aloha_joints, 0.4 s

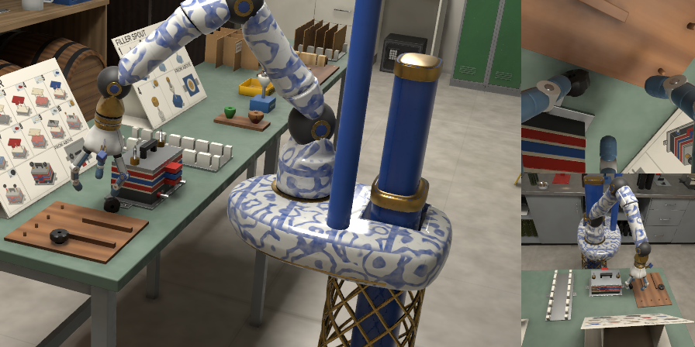R joints -39 29 -11 105 0 39 34, 497 221 924, 17 -2 -99, 98 -7 17, 75, tips 0 -46 147, 39 23 146, -39 23 147. Torso joints 529. Base. Camera -324 1637 1635, 27 -89 -38, -94 -32 8
[-0.672, 0.508, -0.193, 1.826, -0.008, 0.675, 0.592, 0.53, 0.000, -0.046, 0.147, 0.039, 0.023, 0.146, -0.039, 0.023, 0.147, 0.529, 0.000, 0.000, 0.000]

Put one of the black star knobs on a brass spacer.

[-0.710, 0.517, -0.239, 1.833, -0.010, 0.669, 0.710, 0.53, 0.000, -0.046, 0.147, 0.040, 0.023, 0.146, -0.040, 0.023, 0.147, 0.529, 0.000, 0.000, 0.000]
